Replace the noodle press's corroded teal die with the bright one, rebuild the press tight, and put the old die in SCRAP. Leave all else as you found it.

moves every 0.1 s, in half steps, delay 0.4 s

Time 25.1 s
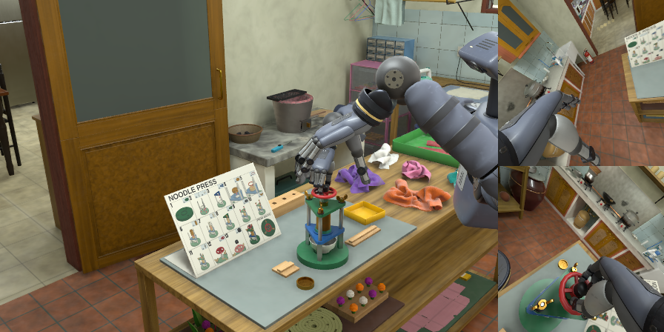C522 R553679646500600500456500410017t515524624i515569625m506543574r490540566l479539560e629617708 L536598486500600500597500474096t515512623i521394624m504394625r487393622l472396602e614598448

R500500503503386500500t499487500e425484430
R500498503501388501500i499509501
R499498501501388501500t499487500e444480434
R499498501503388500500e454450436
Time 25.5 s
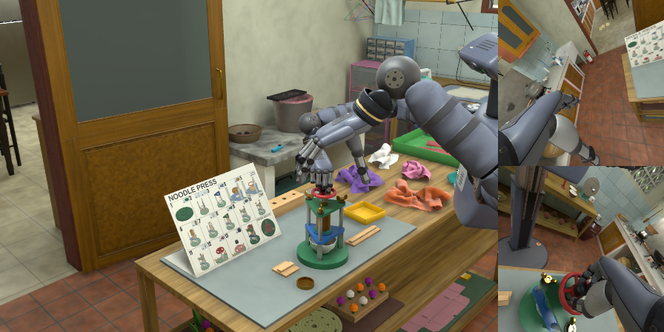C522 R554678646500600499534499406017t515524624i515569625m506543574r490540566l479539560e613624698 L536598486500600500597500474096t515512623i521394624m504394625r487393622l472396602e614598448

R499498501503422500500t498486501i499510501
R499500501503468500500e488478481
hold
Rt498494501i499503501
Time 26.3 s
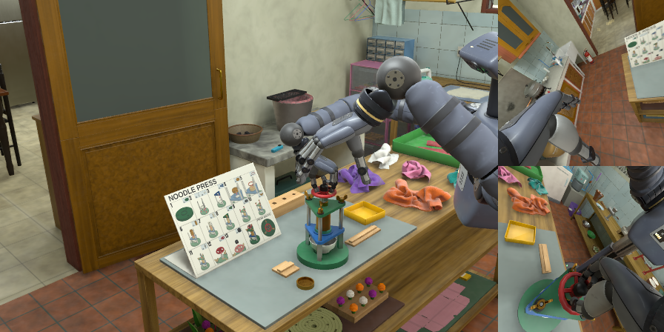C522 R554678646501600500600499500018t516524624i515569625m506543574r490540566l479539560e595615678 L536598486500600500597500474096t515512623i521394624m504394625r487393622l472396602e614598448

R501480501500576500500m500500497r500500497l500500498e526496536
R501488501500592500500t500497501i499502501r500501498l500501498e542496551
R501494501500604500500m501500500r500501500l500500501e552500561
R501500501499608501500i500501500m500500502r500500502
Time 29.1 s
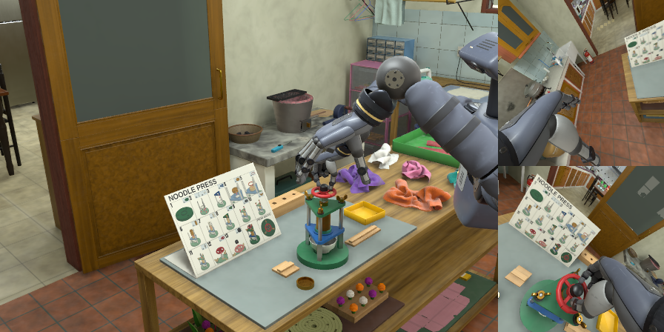C522 R554674646500600499437501577018t515524625i515570626m506543574r490540566l478539560e611603693 L536598486500600500597500474096t515512623i521394624m504394625r487393622l472396602e614598448

R500516500500550500500
R501508501500496500500
R503504503500440500500
R501502501500402500500t500498500e532476536
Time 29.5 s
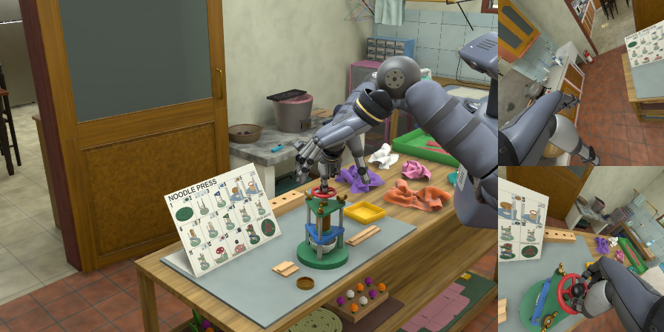C522 R554675646500600500515500599018t515524625i515570626m506543574r490540566l478539560e598605680 L536598486500600500597500474096t515512623i521394624m504394625r487393622l472396602e614598448

R500498500500390500500
R501498499500390500500e553476554
R503498500500390500500t499497500i500501500
R503498500500388500500e577492568
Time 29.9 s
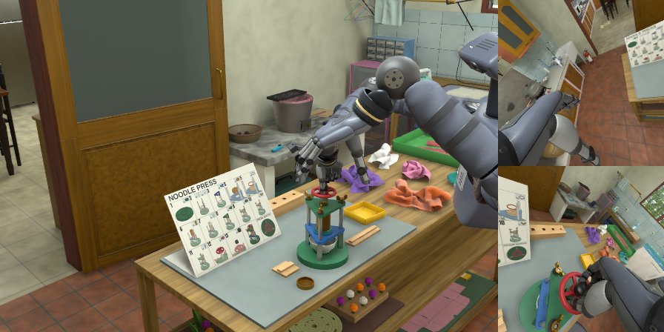C522 R554678646500600500516500599017t515525624i515569625m506543574r490540566l478539560e598607680 L536598486500600500597500474096t515512623i521394624m504394625r487393622l472396602e614598448

R503500500499388501500t498496500i499502500
R503500500499392501500
R501500501500402500500e574506547
R501500501500410500500t498495501i500501500
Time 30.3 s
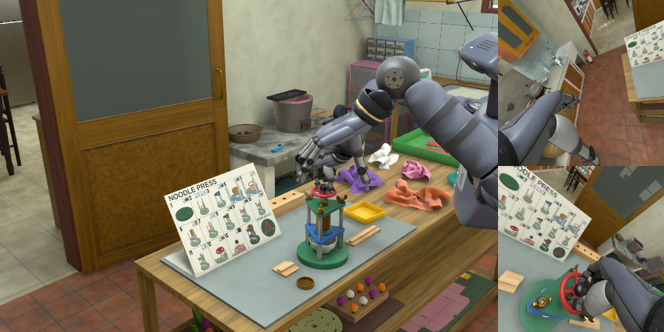C522 R553678646500600500437500578017t516525624i515570625m506543574r490540566l478539560e609602691 L536598486500600500597500474096t515512623i521394624m504394625r487393622l472396602e614598448

R500500500497422500500t498494501
R501500501497432500500
R501500501497438500500t499494501
R500500503499442501500t499493501
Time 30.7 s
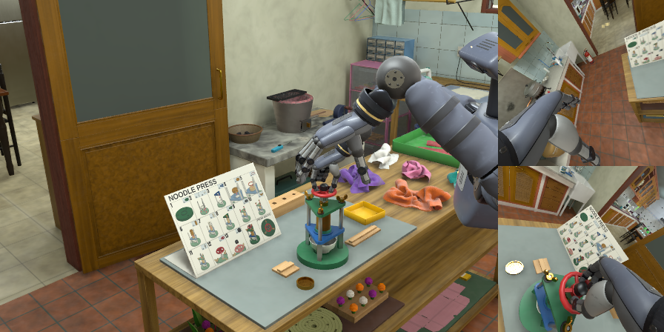C522 R554677646500600501400500508016t516526624i515570625m506543574r490540566l478539560e626603704 L536598487500600500597500474096t515512623i521394624m504394625r487393622l472396602e614598448

R499500501499442501500e505544512
R500500500500438500500t499493501e497570511
R501500501500438500500e493570507
R500500503500428500500i500503501e479572497
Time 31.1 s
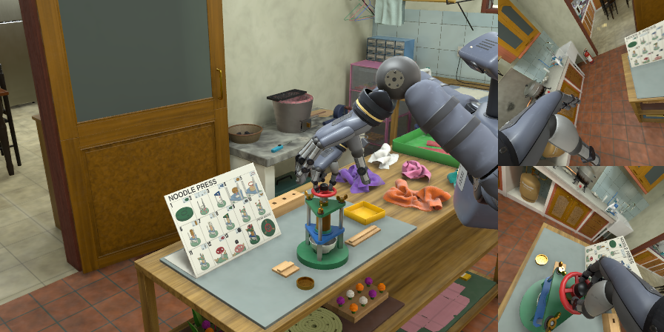C522 R554677646500600500411501455016t515525624i515570625m506543574r490540566l478539560e632603707 L536598486500600500597500474096t515512623i521394624m504394625r487393622l472396602e614598448

R501500504500410500500
R500502503500396500500t499493501
R499502501500390500500
R500502500501390499500
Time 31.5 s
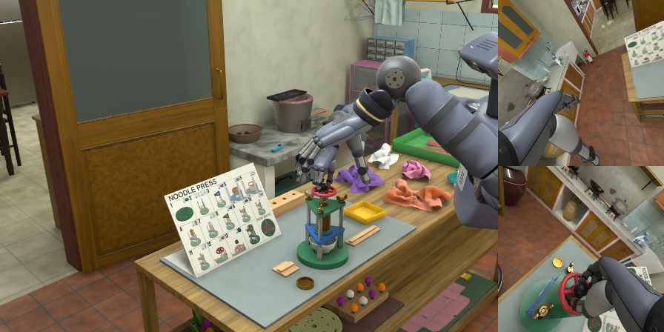C522 R554677646500600500439500420017t515524624i515569625m506543574r490540566l478539560e632614709 L536598486500600500597500474096t515512623i521394624m504394625r487393622l472396602e614598448

R499502501501390499500e415500434
R500502503501388499500i499503500e419482430
R500502503503388500500t499494500i499504500
R499502501503388500500e440474433 Le500498500
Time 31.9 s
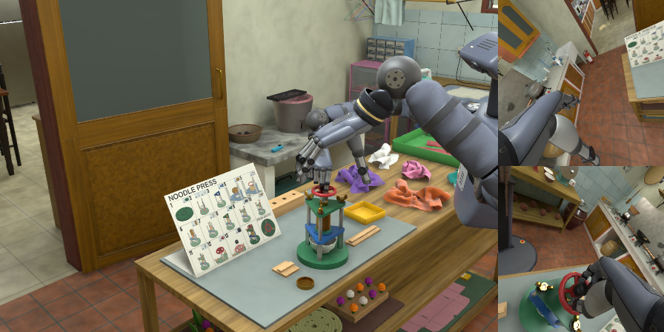C522 R554676646499600500510500400018t515524625i515570626m506543574r490540566l478539560e619624702 L536598486500600500597500474096t515512623i521394624m504394625r487393622l472396602e614598448

R497502500503388500500e450452435
R499502501503410500500i500505501e466450450
R499502501501454499500
Rt498495501i499505501
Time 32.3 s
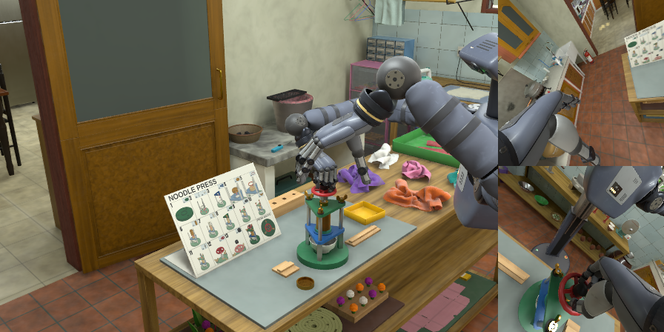C522 R554676646499600499581500441019t515523625i515569625m506543574r490540566l478539560e603623688 L536598486500600500597500474096t515512623i521394624m504394625r487393622l472396602e614598448

R497502503503498500500i499506501
hold
R499498501503508500500i499506500
R499490501503524500500t498495500
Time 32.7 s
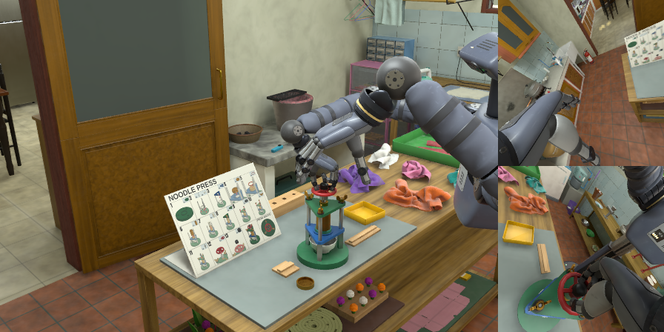C522 R554676646500600499600500499019t516522624i516569625m506543574r490540566l478539560e596615679 L536598486500600500597500474096t515512623i521394624m504394625r487393622l472396602e614598448

R499484501501546501500e514492519
R500482503501570501500e522490531
R501486504500590500500t501506499i501495499e535494546
R501494501500602500500t502517497i502485497m500500498r500501498l501500498e549498558
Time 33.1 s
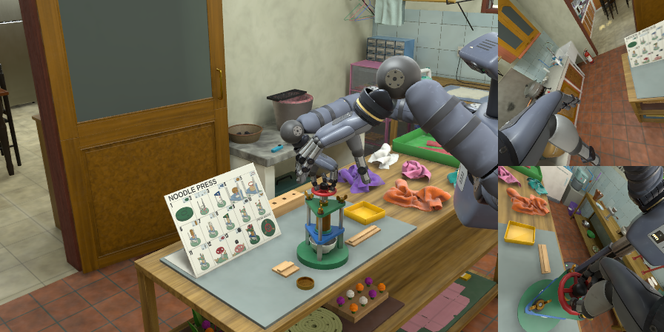C522 R554676646500600499600500498019t515523625i515570626m506543574r490540566l478539560e596615679 L536598486500600500597500474096t515512623i521394624m504394625r487393622l472396602e614598448

R501498501500606500500t503527493i503476493m500500497r500500497l501500497
R501498501500608500500t500498501i499501501m500500501r500500501l500500501
R501500501500610500500t502499500i500503501m500500501r500500501l500500501e578490564
R500498500500610503500i500501501m500501499r500501499l500501499
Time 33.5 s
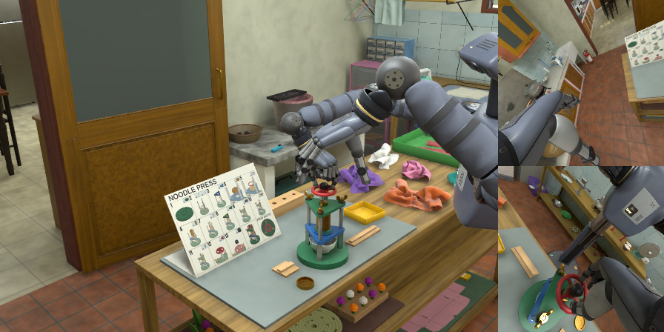C522 R554672646500600500586500450024t514520625i515574625m506543574r490540566l478539560e601613685 L536598486500600500597500474096t515512623i521394624m504394625r487393622l472396602e614598448

R501498499500606503500m500500497r500500497l501500497e583476549
R503500500499600501500t500501500m500500497r500500497l501500497
R500500500499592501500t500499501i500501500l500500499e553452517
R499500499500576500500t500500501r500501500
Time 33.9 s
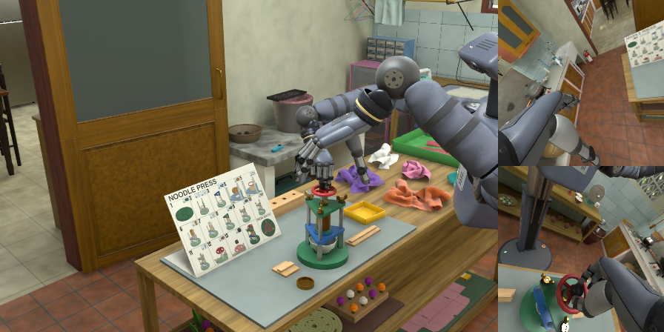C522 R554672646501600501522500402014t515527624i515568625m506543573r490540566l479539559e615612699 L536598487500600500597500474096t515512623i521394624m504394625r487393622l472396602e614598448

R499498499500562500500m500500501l500500501
R500500500500556500500t499496500i499502500m500500505r500501503l501499503e509446486
R501500499500554500500r500500502e502454485
R501500499500554500500m500500502r500500502l500500502e503478495
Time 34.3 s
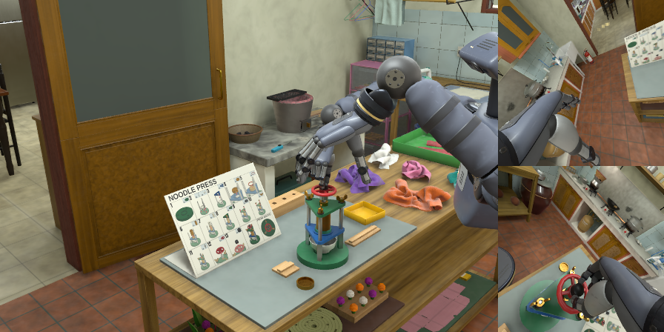C522 R554672646500600500448500415013t516527624i515568625m507543570r490540562l479539556e630605707 L536598487500600500597500474096t515512623i521394624m504394625r487393622l472396602e614598448

R501500499500556500500t500499500m500501501r500499501e497510503
R500500500500558500500e493526507
R497500503500562500500r500500501e483540505
R497500503501580501500e466548498
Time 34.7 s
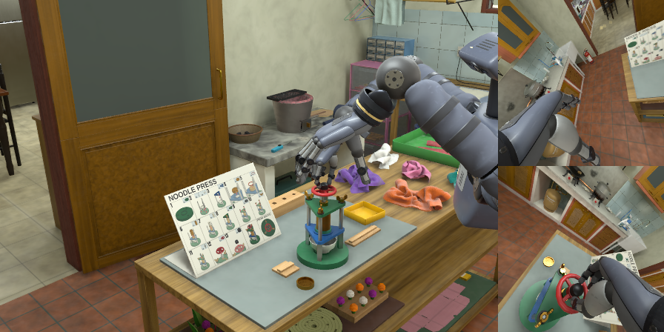C522 R554672646501600500416501446017t515524624i515570625m507543574r490541565l479539559e633594705 L536598486500600500597500474096t515512623i521394624m504394625r487393622l472396602e614598448

R499500501501598501500
R499498499500606500500
R497498497500610500500
R500500497501610499500e412488428
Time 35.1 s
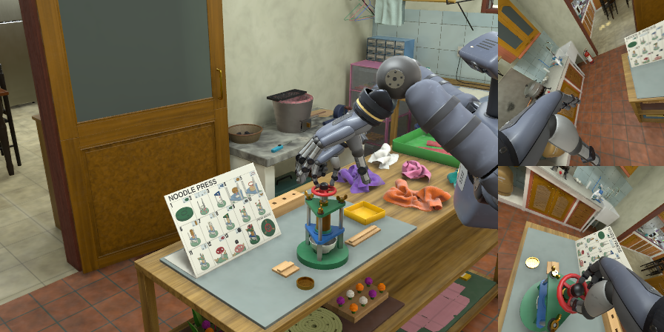C522 R554672646501600500400501494019t515523624i515570625m507544574r490540566l478539559e629602705 L536598487500600500597500474096t515512623i521394624m504394625r487393622l472396602e614598448

R500502500501610499500e421488426
R500504500501610499500e430502431
R501508499500610497500e442498431
R501516499499610499500
